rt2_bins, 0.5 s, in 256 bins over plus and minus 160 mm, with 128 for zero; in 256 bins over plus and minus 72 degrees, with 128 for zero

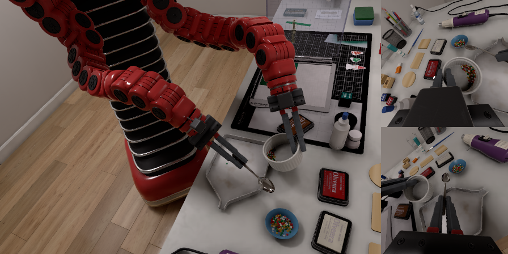R 703 176 70, 58 48 -65, 22 -87 -45, 7. L 743 313 86, 73 -15 -66, -42 -87 -27, 9. Camera 1073 23 646, -68 10 -72, 34 92 -19

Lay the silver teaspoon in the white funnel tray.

0 86 133 119 99 112 129 254 137 143 117 113 134 153 255
